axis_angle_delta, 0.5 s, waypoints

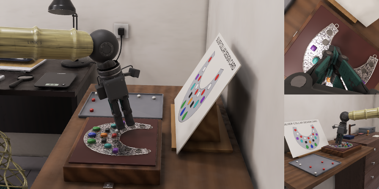R 851 -333 925, 22 13 -97, 50 -86 0, 0. Base. Camera 1123 -1292 1380, -21 91 -35, 97 23 1

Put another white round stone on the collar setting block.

position: 0.6 9.6 2.8; rotation: 0.10 -0.03 -0.99 3.0; gripper: 2.0
base: 0.0 0.0 0.0
